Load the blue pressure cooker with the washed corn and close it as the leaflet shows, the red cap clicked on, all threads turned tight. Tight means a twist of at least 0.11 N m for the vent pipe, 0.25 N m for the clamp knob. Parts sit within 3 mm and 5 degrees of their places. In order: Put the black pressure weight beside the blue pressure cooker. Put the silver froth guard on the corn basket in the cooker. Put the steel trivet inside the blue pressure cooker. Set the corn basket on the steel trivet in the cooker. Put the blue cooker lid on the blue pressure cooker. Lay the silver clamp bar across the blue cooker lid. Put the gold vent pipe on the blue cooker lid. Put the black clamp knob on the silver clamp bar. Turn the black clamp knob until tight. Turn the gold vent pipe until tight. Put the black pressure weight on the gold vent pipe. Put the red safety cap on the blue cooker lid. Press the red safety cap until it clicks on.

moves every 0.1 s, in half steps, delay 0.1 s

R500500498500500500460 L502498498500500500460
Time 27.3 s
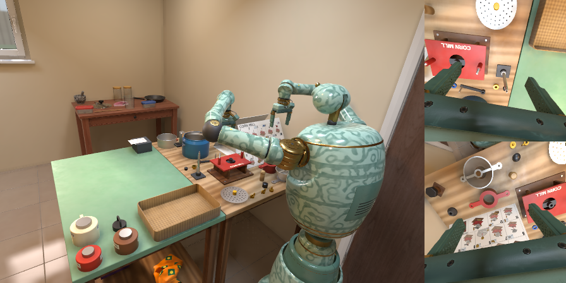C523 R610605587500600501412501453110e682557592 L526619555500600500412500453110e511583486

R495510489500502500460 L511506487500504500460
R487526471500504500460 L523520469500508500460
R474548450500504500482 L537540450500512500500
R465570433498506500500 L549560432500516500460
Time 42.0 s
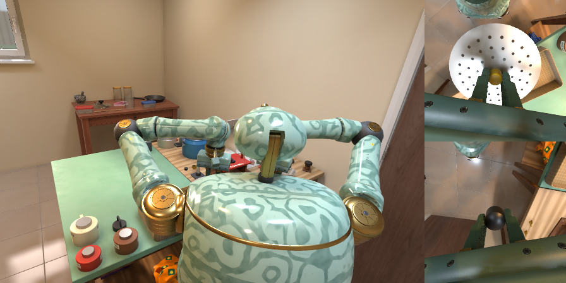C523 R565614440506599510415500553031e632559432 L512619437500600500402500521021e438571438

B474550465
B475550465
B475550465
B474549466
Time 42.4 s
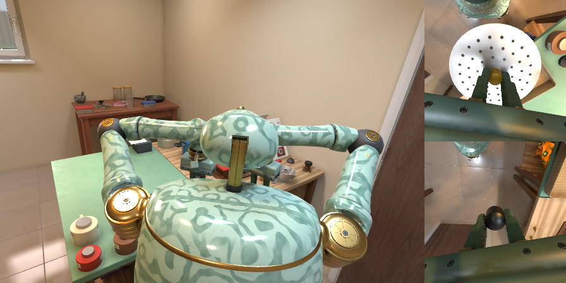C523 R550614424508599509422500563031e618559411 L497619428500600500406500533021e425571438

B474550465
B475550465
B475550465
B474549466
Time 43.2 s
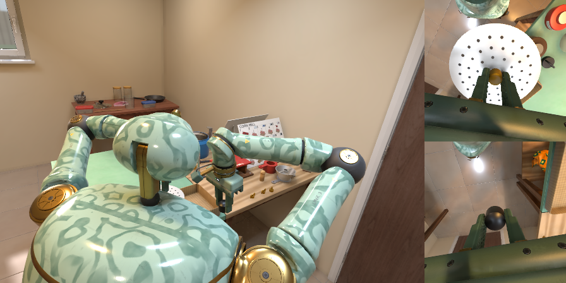C523 R519614402509599507438500578031e582559375 L468619417500600500415500552021e399571442

B475548467
B476547467
B476547467
B476547467
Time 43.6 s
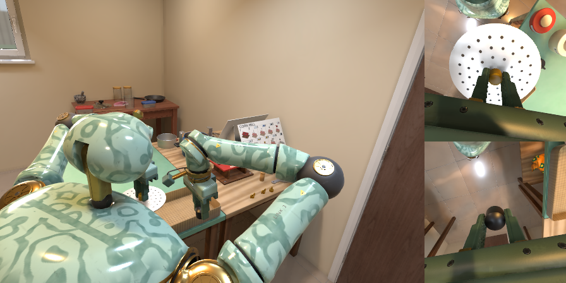C523 R504614395510599506445500584031e562559360 L455619414500600500420500560021e388571446

B476546468
B477544469
B477544469
B478544469
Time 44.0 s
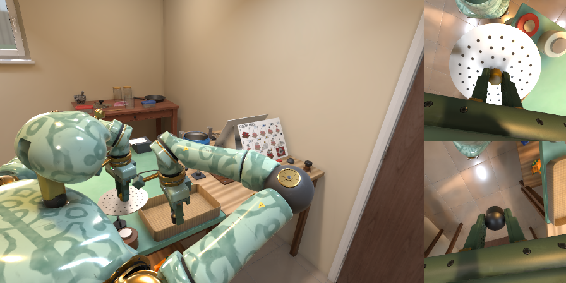C523 R487614389511599505454500589031e542559348 L440619413500600500426500567021e377571451

B478542470
B478541471
B479541472
B480540473
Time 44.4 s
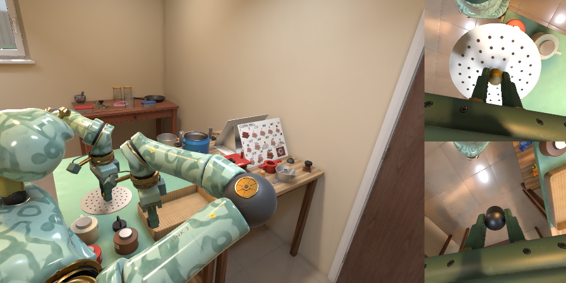C523 R469614384511599504463500593031e522559339 L425619413500600500434500575021e367571456

B480538473
B480537473
B481536474
B482535476
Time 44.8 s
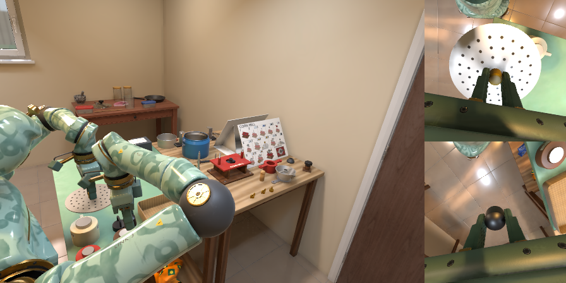C523 R456614381512599503470500595031e503559332 L414619414500600500439500580021e359571462

B482534477
B483533477
B483531478
B484530479
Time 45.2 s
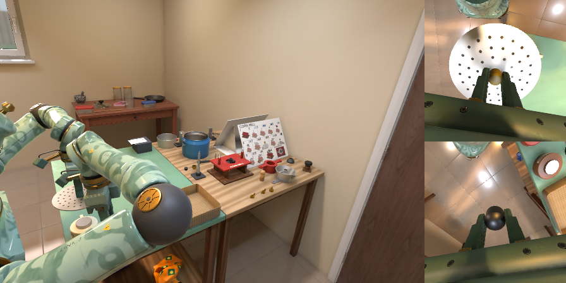C523 R441614380512599502478500598031e486559327 L402619416500600500446500584021e352571468

B485529480
B486527481
B486525482
B487524483
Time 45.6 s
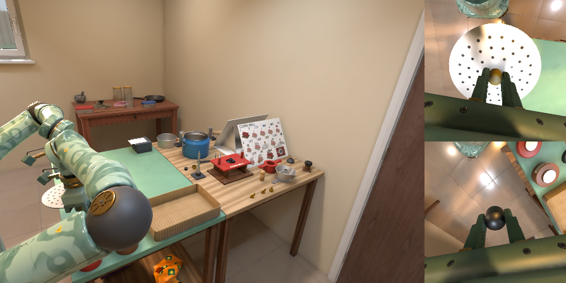C523 R430614380512599502485500599031e472559324 L393619418500600500452500588021e346571473

B488523484
B489522485
B489520486
B490518487
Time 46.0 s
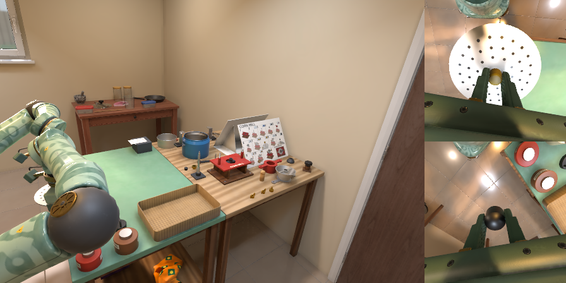C523 R421614380512599501490500599031e460559323 L386619420500600500456500590021e342571477

B491517488
B492515489
B493513490
B493512492
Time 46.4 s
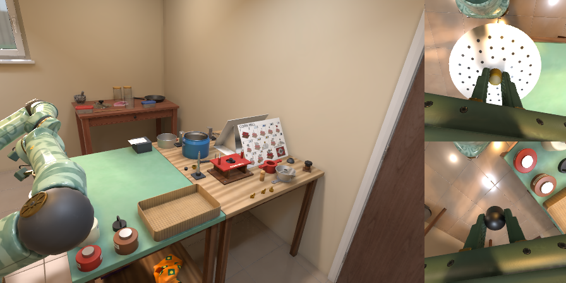C523 R414614380512599501493500600031e451559321 L381619422500600500460500591021e339571481

B494510493
B495509494
B496507495
B497505496
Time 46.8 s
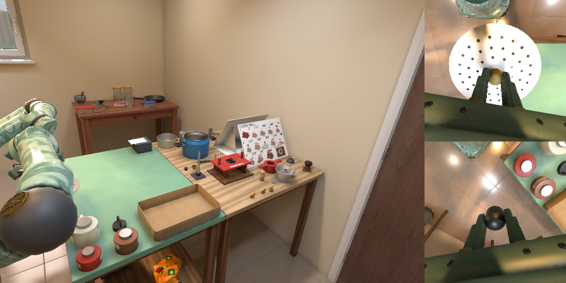C523 R410614381512599500496500600031e446559321 L378619423500600500462500592021e337571483

B498503497
B499502499
B500502500
B500503500
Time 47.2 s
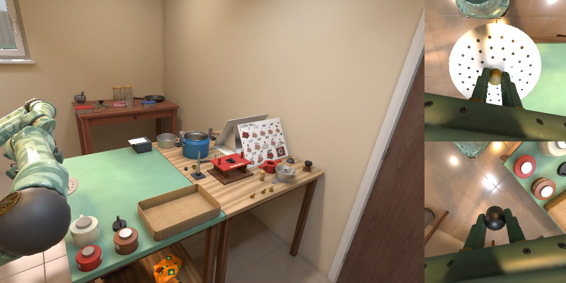C523 R409614381512599500496500600031e444559321 L377619423500600500462500593021e337571483

B500507500
B500511500
B500514500
B500518500
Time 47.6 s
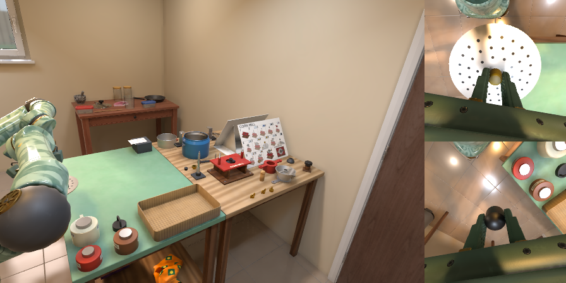C523 R407614383512599500496500600031e442559323 L376619425500600500462500593021e335571486

B500522500
B500526500
B500529500
B500532500
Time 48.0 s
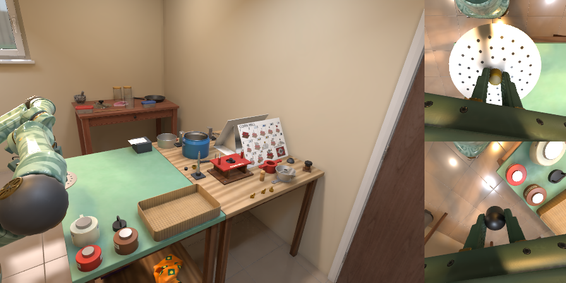C523 R403614390512599500496500600031e437559331 L371619432500600500462500593021e330571494

B500535500
B500539501
B500542501
B500544500
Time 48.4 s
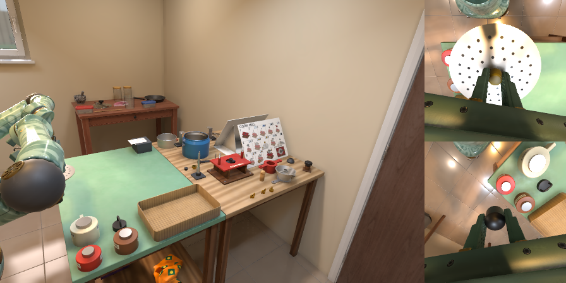C523 R394614404512599500496500600031e428559344 L362619446500600500462500593021e321571507

B500547500
B500549500
B500552500
B500554501
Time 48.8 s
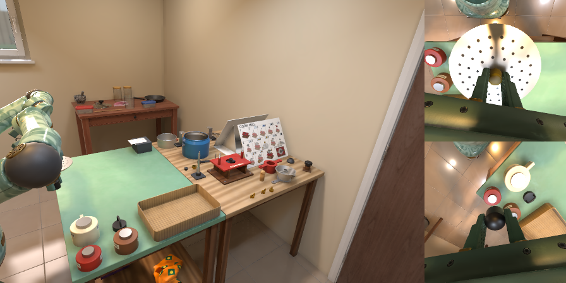C523 R384614419512599500496500600031e417559361 L352619461500600500462500593021e310571524

B500556501
B500557500
B500559500
B500560500
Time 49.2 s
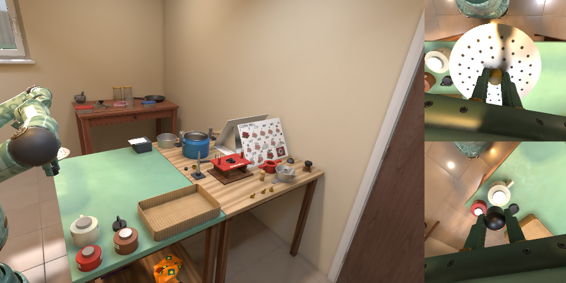C523 R368614442512599500496500600031e403559382 L336619484500600500462500593021e296571544

B500562501
B500563501
B500563500
B500563500
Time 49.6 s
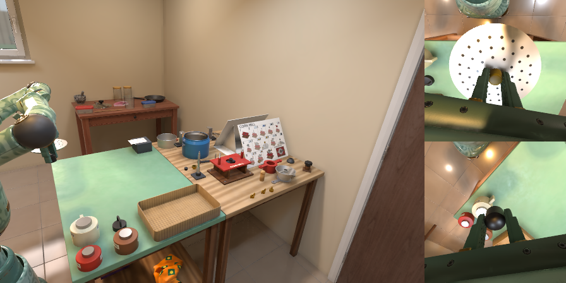C523 R353614465512599500496500600031e388559405 L321619507500600500462500592021e281571567

B500563501
B500563501
B500563500
B500562500
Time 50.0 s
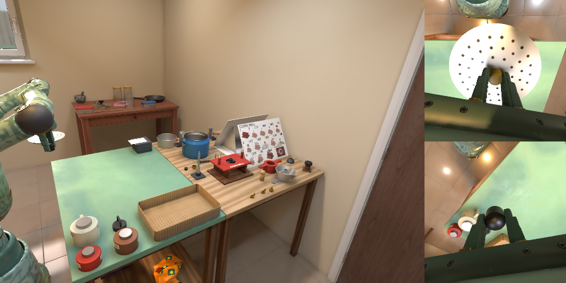C523 R338614489512599500496500600031e373559429 L305619531500600500462500592021e265571591

B500561500
B500561501
B500560501
B500558500
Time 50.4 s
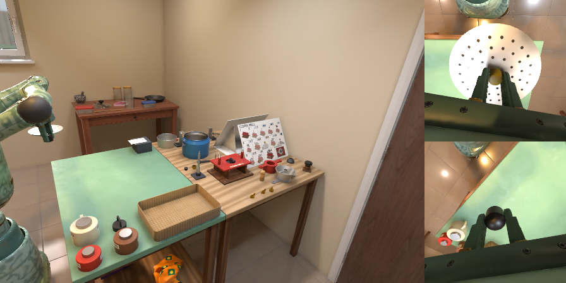C523 R322614511512599500496500600031e357559452 L290619553500600500462500592021e249571613

B500556500
B500554500
B500552500
B500550501
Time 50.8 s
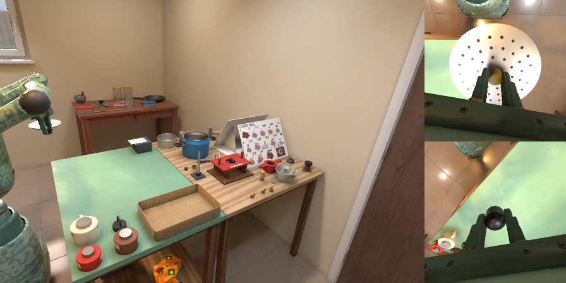C523 R308614532512599500496500600031e343559473 L276619574500600500462500592021e235571634

B500548501
B500545500
B500542500
B500539500
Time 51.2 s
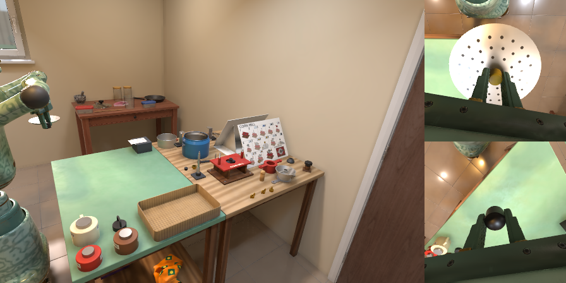C523 R296614550512599500496500600031e332559490 L264619592500600500462500592021e223571652

B500537500
B500533500
B500530501
B500526501
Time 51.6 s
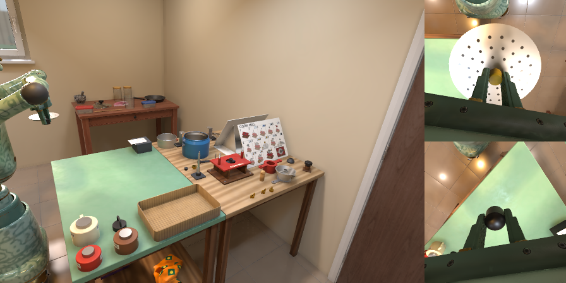C523 R287614564512599500496500600031e322559504 L255619606500600500462500592021e214571665

B500523500
B500519500
B500516500
B500512500
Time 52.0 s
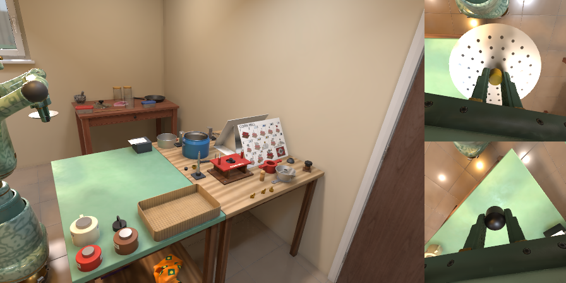C523 R281614573512599500495500600031e317559513 L249619614500600500461500592021e208571674

B500508500
hold
B500502498
B500504494
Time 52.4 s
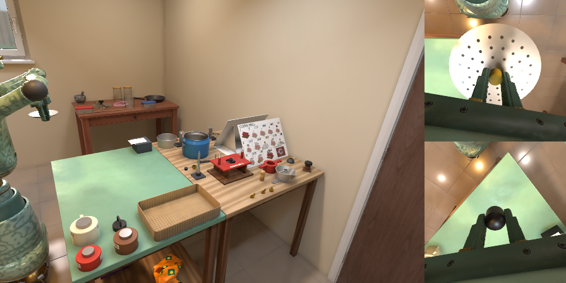C523 R279614576512599500495500600031e315559516 L247619618500600500461500592021e206571677

B500508488
B500513481
B500517474
B501521467
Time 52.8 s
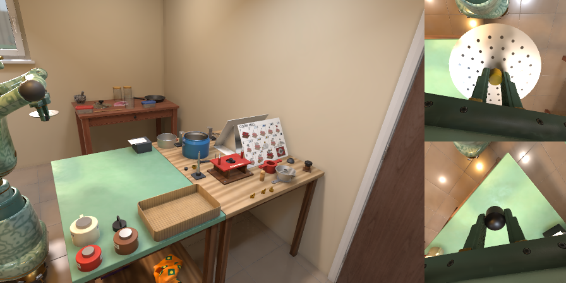C523 R278614575512599500499500600031e312559514 L248619618500600500465500594021e209571680

B501525461
B501529456
B501533451
B502536445
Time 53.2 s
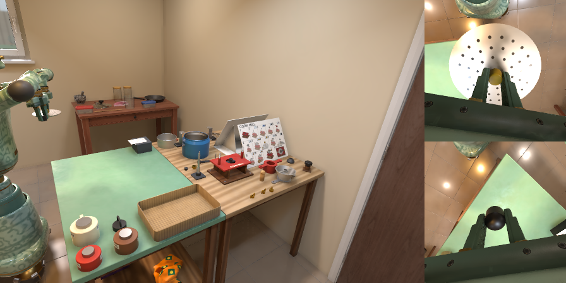C523 R276614575512599499511500599031e301559510 L250619621500600500476500597021e218571686

B502539439
B503542435
B503545432
B503547428
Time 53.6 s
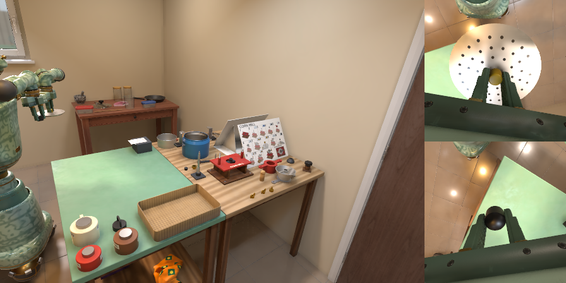C523 R272614575511599497526500597031e285559507 L254619624500600500491500600021e235571695

B503549425
B504551422
B504552420
B504553418
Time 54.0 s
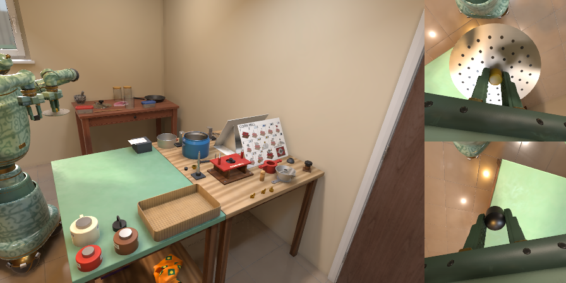C523 R265614576510599494550500587031e263559507 L260619629500600500517500599021e258571701

B504554417
B504554417
B504554417
B504554418
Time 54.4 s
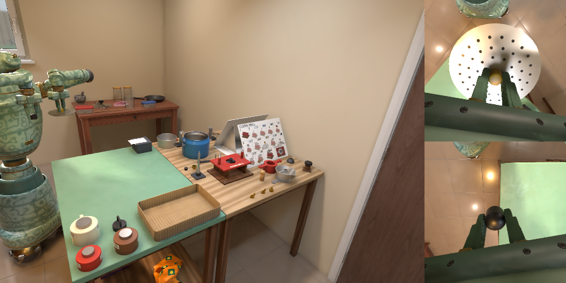C523 R259614579508599491570500571031e240559512 L268619631500600500541500591021e284571701

B504553419
B504552421
B503551422
B503549425
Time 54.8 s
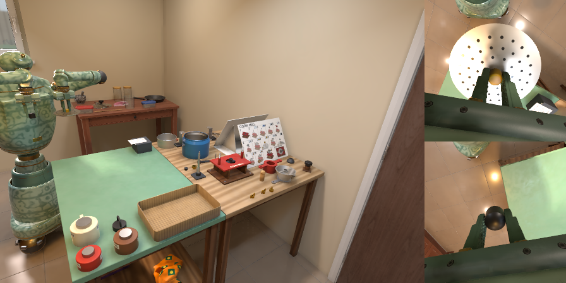C523 R255614583506599490586500552031e219559523 L276619631500600500563500578021e309571696

B503546428
B503544432
B503542436
B502539441
